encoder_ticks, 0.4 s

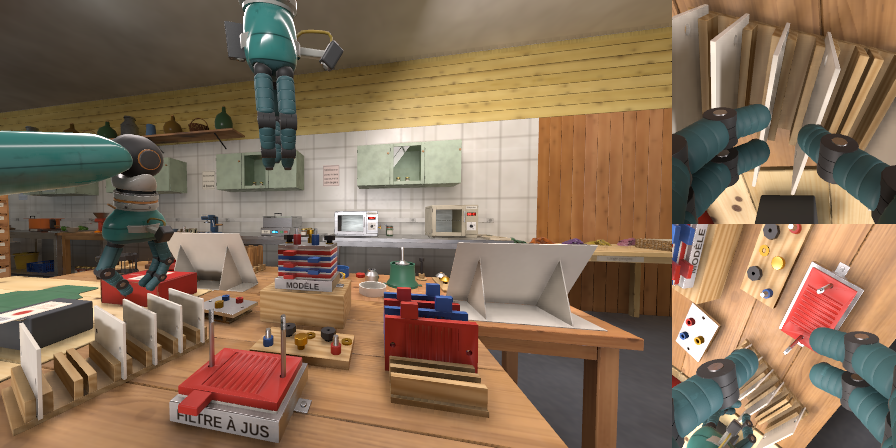R joints 121 26 -65 76 87 -96 -122, 502 86 379, 38 6 -92, -87 -31 -38, 30, tips 0 -24 145, 12 23 147, -12 23 147. L joints 72 53 -34 68 56 -101 -3, 614 384 168, 17 17 -97, -92 37 -10, 15, tips 0 17 146, 12 -16 147, -12 -16 147. Torso joints 470. Base. Head 1 1. Camera 198 2 292, 100 1 -2, 1 -100 0
3428,2349,1306,2917,3038,951,661,30,0,-24,145,12,23,147,-12,23,147,2872,2653,1658,2819,2685,898,2017,15,0,17,146,12,-16,147,-12,-16,147,470,0,0,2048,2057,2064

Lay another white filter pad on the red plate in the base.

3429,2349,1306,2917,3037,950,661,30,0,-24,145,12,23,147,-12,23,147,2850,2689,1637,2819,2680,915,1893,16,0,17,146,12,-16,147,-12,-16,147,470,0,0,2048,2057,2064
